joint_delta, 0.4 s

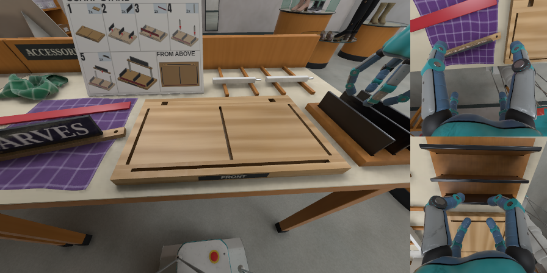R joints 73 84 -89 114 -91 66 91, 393 -392 111, 0 -1 -100, -70 72 -1, 57, tips 0 -40 123, 30 0 123, 0 30 123, -30 0 123. L joints 84 77 -69 117 -77 90 7, 401 294 269, 0 0 -100, 63 -78 0, 126, tips 0 73 123, 73 0 123, 0 -73 123, -73 0 123. Torso joints 475. Base. Head -5 47. Camera 156 -7 267, 68 -6 -73, -9 -100 0

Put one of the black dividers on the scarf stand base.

R495496498497492493504477t500511499i488500498m500488498r512500498 L463564487503483474487500 B500500500
